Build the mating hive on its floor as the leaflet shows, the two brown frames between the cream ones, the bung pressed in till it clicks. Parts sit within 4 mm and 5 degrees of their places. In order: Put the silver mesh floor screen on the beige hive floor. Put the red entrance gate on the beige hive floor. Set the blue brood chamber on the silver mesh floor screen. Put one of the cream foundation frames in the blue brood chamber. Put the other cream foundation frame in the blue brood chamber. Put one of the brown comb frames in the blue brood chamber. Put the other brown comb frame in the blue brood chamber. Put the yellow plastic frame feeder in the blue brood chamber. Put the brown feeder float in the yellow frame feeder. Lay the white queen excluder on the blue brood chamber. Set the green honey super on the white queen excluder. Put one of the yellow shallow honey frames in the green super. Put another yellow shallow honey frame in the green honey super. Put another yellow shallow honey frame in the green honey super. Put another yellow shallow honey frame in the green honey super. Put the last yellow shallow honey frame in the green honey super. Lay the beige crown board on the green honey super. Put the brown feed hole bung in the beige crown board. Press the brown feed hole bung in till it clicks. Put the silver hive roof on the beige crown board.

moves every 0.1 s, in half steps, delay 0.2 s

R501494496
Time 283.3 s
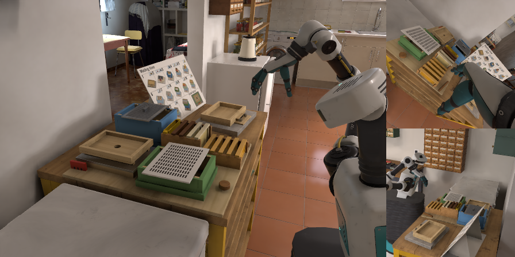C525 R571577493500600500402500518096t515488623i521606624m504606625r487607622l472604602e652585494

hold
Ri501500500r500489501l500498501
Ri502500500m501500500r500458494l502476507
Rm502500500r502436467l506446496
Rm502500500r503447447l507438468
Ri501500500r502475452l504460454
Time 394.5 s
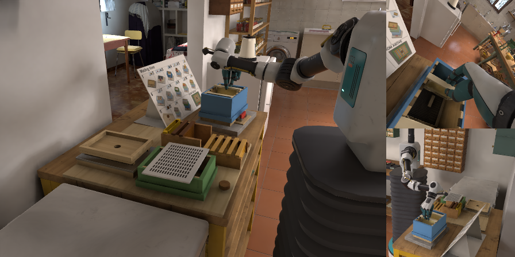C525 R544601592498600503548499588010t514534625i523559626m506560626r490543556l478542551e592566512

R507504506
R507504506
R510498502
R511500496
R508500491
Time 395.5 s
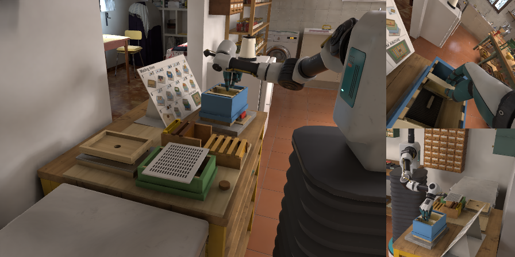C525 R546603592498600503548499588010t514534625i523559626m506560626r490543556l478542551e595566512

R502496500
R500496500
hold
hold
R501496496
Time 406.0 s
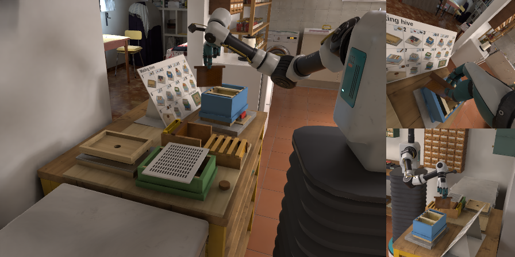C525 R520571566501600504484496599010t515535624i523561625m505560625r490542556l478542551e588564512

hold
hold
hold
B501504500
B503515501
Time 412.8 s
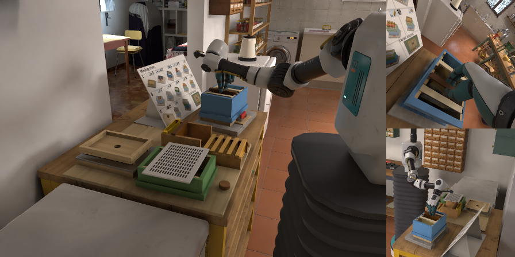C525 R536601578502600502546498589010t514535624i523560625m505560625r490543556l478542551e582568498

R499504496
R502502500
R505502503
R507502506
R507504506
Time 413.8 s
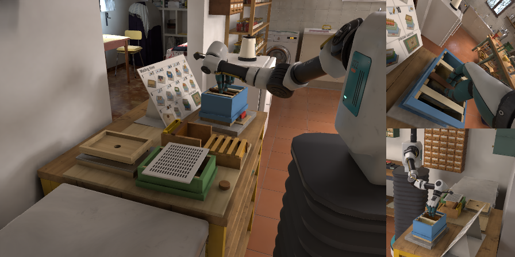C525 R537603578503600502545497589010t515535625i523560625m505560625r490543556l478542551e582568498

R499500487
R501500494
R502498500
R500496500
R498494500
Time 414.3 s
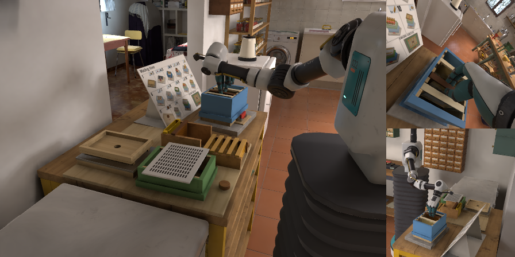C525 R537604577503600502546497589010t514535625i523560625m505560625r490543556l478542551e582569497

hold
R500498498
hold
hold
hold
Rt501514495i499494498m500493497
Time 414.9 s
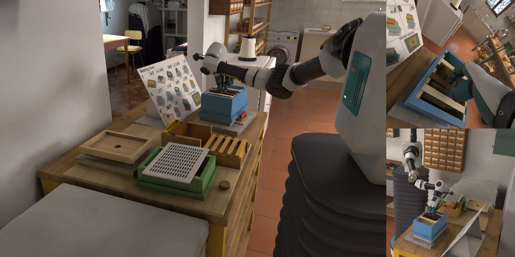C525 R536604578503600502546497589010t514535624i523560625m505560625r490543556l478542551e581569497

Rt500499500i500499500m500499500
Rt500498500i500502500m500502500
Rt500498500i500503500m500503500
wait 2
R503486497i500498500m500499500
R503468497i500497500m500499500
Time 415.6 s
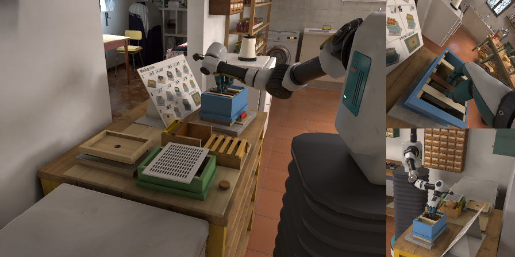C525 R536604578503600502546497589016t514532625i523563625m505563625r490543556l478542551e581569497

R495456495500494500500t501498500i500498500r500499502l500499501
R484454488500484502500i501500500m501500500r500498506l500498505
R471462482500474502500t501499500r500498504l500498504
R463476474498466500500i500501501m501501500r500500505l501499506
R456486468498462500500r500499505
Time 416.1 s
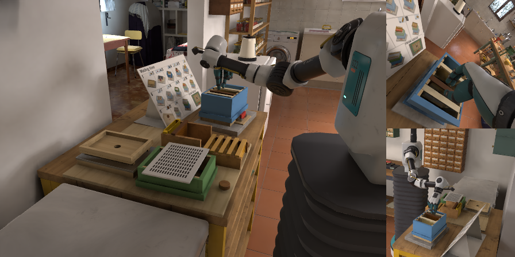C525 R533595576502600502536498593016t515530625i524562625m506562625r490541560l478540554e582566499

R454490466498460500500i500501500l501500504
R455494462498460500500r500499503l500500502
R456496458498460500500r500500502
R457500452498462500500l500500501
R460500450498462500500
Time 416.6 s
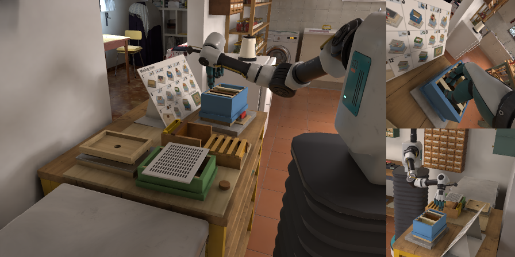C525 R521594568503600501502499600017t515531625i524563625m506563625r490540565l479539559e584568498

R460504448498460500500
R461504445498460500500
R461506443498460500500
R462508439498460500500
R462510437498460500500
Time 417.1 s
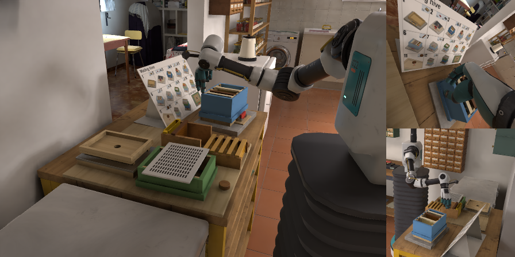C525 R510595554503600501468501595017t515531625i524563625m506563625r490540566l479539560e587572497

R466512431498462500500
R468510430498462500500
R470512428498460500500
R471514426498460502500
R471514424498460502500
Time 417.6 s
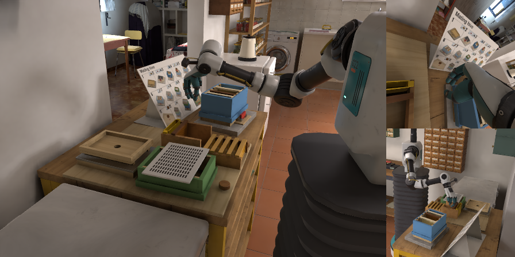C525 R501599538504600501437502578017t515531625i524563625m506563625r490540566l479539560e588577493

R474516421498460502500
R476516419499462504500
R479516418499462504500
R483516419497462503500
R485512427497466503500
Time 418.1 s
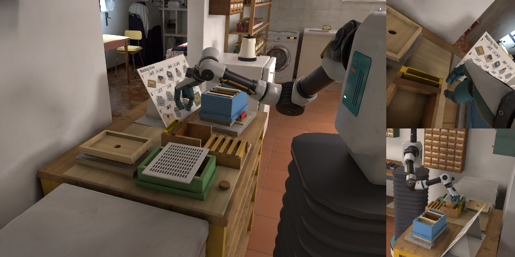C525 R495604518502600501414501551017t515531625i524563625m506563625r490540566l479539560e588583488

R489510445499474504500
R493506464500484502500
R497502483
hold
hold
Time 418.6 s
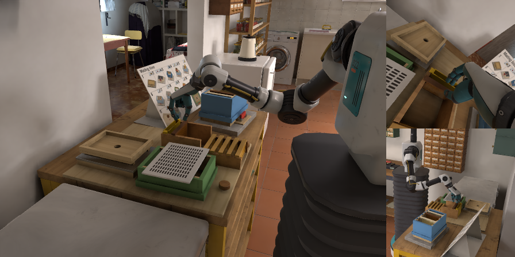C525 R492607506500600500406500533017t515531625i524563625m506563625r490540566l479539560e589587484

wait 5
R500496498
hold
R498496500
hold
R500498498
hold
hold
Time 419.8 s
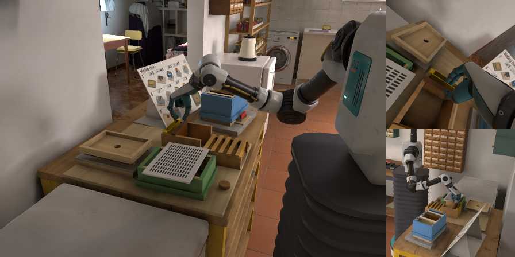C525 R491607506500600500406500533017t515531625i524563625m506563625r490540566l479539560e588587484

R501514496
R501530496
R501538496
R501532496500502500500
R505522495
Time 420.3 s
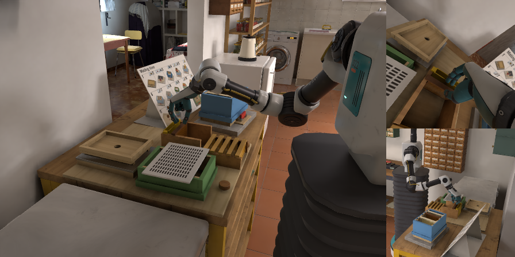C525 R492612506500600500406500534017t515531625i524563625m506563625r490540566l479539560e589589482

R508510493
R510504494
hold
hold
hold
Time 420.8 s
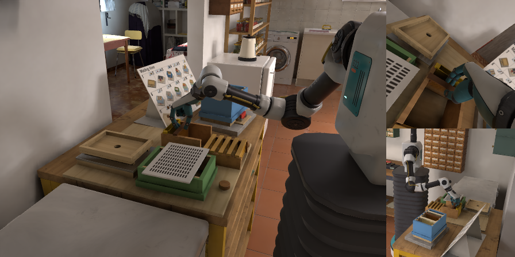C525 R493616505500600500406500534017t515531625i524563625m507563625r490540566l479539560e591591481

hold
Rt500506500i500496500m500496500
hold
Ri500496500m500495500
Rt501506498i499498499m500498499
Rt502516494i498494498m499494497r500500498l500500498
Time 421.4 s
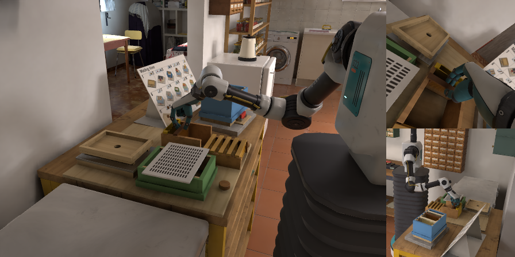C525 R493616505500600500406500534013t515533625i524561625m507561626r490540566l479539560e591591481

Rt503525489i498489495m499489494r500500497
R502496498t503527488i498487495m499488494l501500497
R502482498t503526489m499487494r500500497
R500462498r500500497l501501498
R498436498l501500498
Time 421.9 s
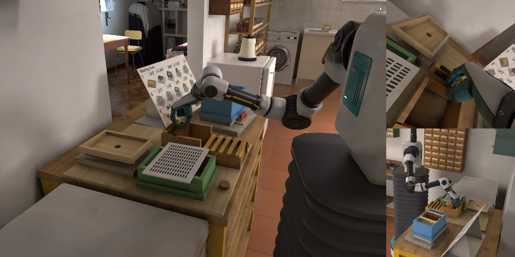C525 R493616505500600500406500534010t515536624i524561625m506561625r490540563l479539557e592590481

R500418498r500500497l500500498
R501406496
R502406500500502500500t502525489r500500497l500500498
R507422516500512498500
R513440535501526496500r500501498l500501498
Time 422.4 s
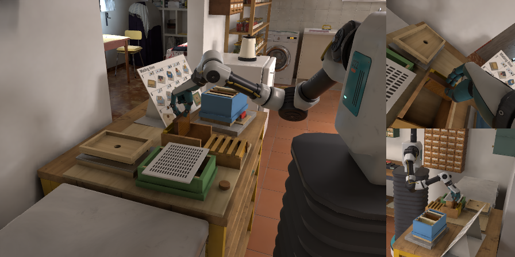C525 R493598505500600500406500534010t515535624i524561625m506560625r490540560l479540554e589582489

R519458545501534496500
R522466550501538496500
R526472553501538494500r499501499l500501499
R526474553501540494500
R528476553501540496500
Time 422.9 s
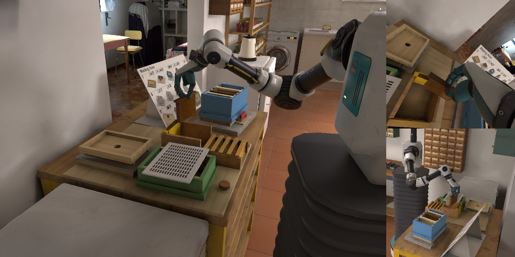C525 R498586516503600500418502557010t515535624i524561625m506561625r491541557l479541552e586576494

R528476553503538497500t502525490r500501499
R529476553503538495500
R529476553503538497500
R531478556501538496500
R534480559503540497500
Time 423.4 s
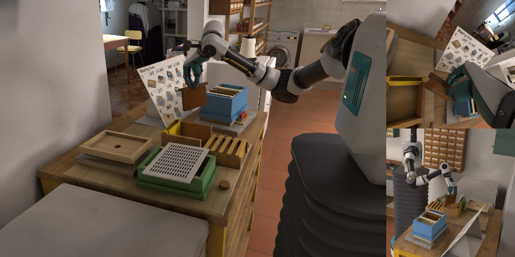C525 R505580530507600499443505582010t515535624i523561625m506561625r490542556l478542551e584571496

R534480559502540498500
R534478559502538498500
R538478561502538498500
R540482562504538501500
R542484562503540503500
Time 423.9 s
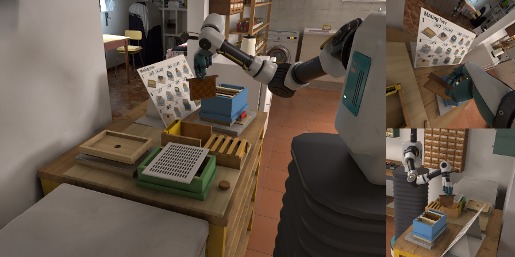C525 R514576546508600497474505596010t515535624i523561625m506561625r490542556l478542551e582566499

R543484565503540503500
R543488565503538503500
R545490565503538503500
R549494566503538503500
R551500566505538503500
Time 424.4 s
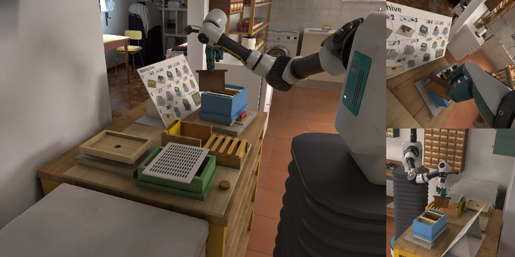C525 R524573563505600497508502600010t515535624i523561625m506561625r490542556l478542551e581561501

R554508565505538503500
R553514558503536503500
R543514546503528503500
R532512531503520503500
R519506514504512501500
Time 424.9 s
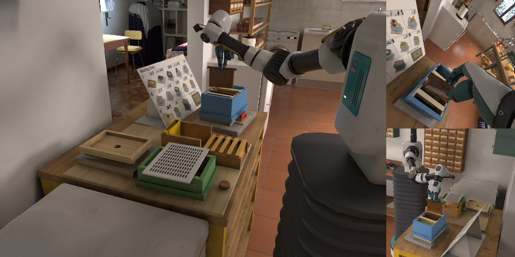C525 R537576580501600498540501591010t515535624i523561625m506561625r490542556l478542551e578557502

hold
hold
hold
hold
hold
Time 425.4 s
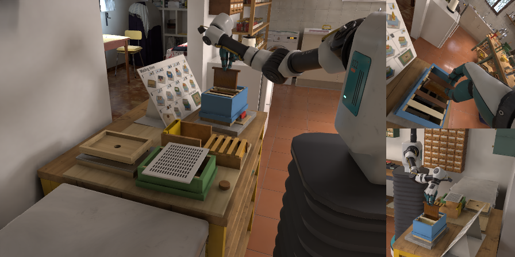C525 R540577584500600500547500588010t515535624i523561625m506561625r490542556l478542551e578556502

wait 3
R503494495
hold
Rt501525490r500501500
hold
hold
R504512501
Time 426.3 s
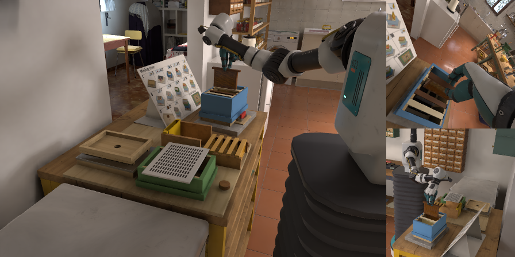C525 R540577583500600500547500588010t514535624i523560625m506561625r490543556l478542551e578556502

R507530504504498499500
R508552502
R504562499
R503568497
R501568496
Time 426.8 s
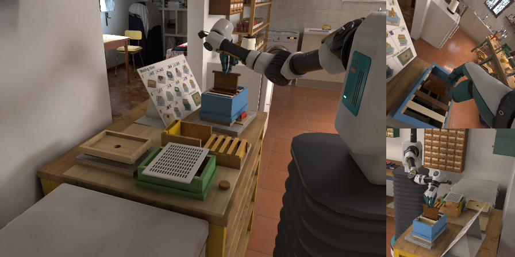C525 R541585585501600502546498589010t514535624i523560625m506561625r490543556l478542551e582560502

R501556496
R501540494
R503518495
hold
R503496497
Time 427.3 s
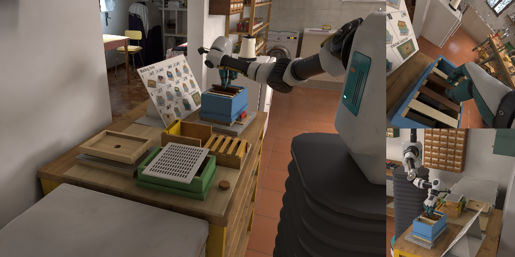C525 R541601585501600502546498589010t514535624i523560625m506561625r490543556l478542551e583565500

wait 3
Rt503525490
hold
hold
R497496495500506500500
R493498494500510500500
R493502492
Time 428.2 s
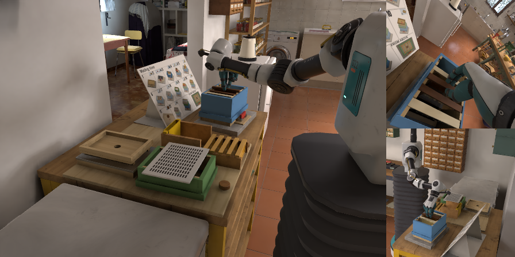C525 R541601585501600502547498588010t514535624i523560625m506561625r490543556l478542551e581565499

R499504496
R504502499
R505502503
R507504506
R509504506
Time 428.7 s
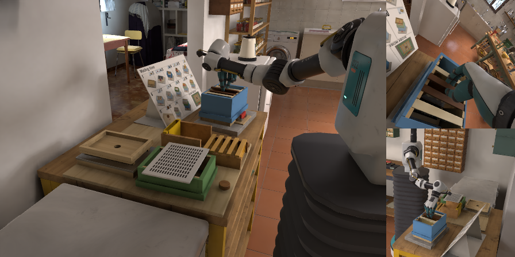C525 R540601585501600502550498587010t514535624i523560625m506560625r490543556l478542551e578565498

R510500500t504526490
R513502497
R510502492
R504500491500502498500
R503500488
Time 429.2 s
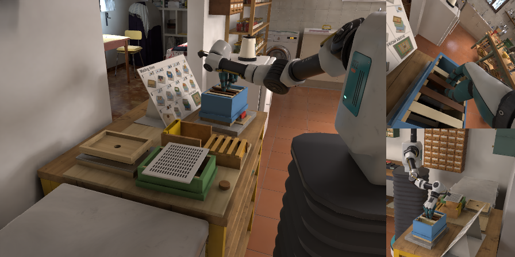C525 R541603585501600502550498587010t514534624i523559625m506560625r490543556l478542551e580565499

R501496488
R502494492
R502496498
R502496500
R498496500
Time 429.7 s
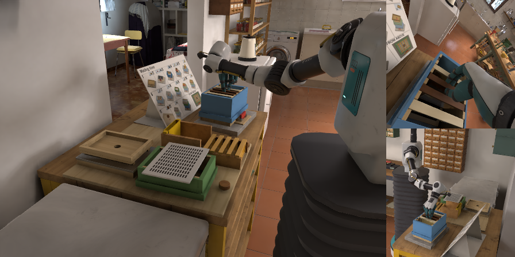C525 R541603585502600502551497586010t514535624i523560625m506561625r490543556l478542551e579566498

hold
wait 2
Rt503519493i498490497m500490496
Rt501507498i499497499m500497499
Rt500499500i500501500m500501500
Rt500497500i501503500m500503500
